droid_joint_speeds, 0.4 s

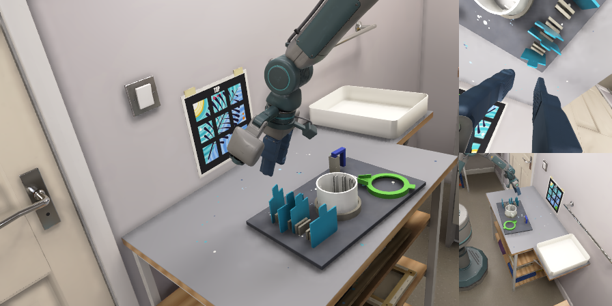R joints 7 30 103 2 27 -3, 647 -69 167, 33 -3 -94, 8 100 0, 38. Torso joints 178. Camera 242 640 619, 52 -73 -44, -85 -51 -17

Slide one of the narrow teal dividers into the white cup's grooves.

[0.00, -0.02, -0.01, 0.00, 0.03, 0.00, 0.58, -0.084]
